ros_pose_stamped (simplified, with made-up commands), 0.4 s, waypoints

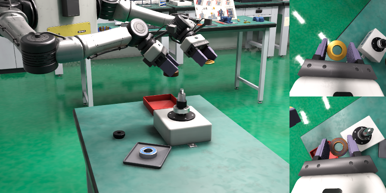R 568 64 190, 59 43 -69, 59 -80 0, 51. L 579 255 188, 80 2 -60, 2 -100 0, 55. Base. Camera 1361 -900 521, -65 68 -33, 73 69 -2
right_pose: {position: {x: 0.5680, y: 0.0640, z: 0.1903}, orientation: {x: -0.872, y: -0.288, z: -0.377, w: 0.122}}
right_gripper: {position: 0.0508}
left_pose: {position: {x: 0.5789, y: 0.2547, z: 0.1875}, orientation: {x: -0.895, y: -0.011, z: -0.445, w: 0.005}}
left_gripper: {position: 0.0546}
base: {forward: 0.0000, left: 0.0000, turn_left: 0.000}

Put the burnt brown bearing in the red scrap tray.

right_pose: {position: {x: 0.4696, y: 0.1305, z: 0.0865}, orientation: {x: -0.807, y: -0.431, z: -0.357, w: 0.190}}
right_gripper: {position: 0.0411}
left_pose: {position: {x: 0.5789, y: 0.2546, z: 0.1880}, orientation: {x: -0.895, y: -0.011, z: -0.445, w: 0.005}}
left_gripper: {position: 0.0450}
base: {forward: 0.0001, left: 0.0000, turn_left: 0.000}
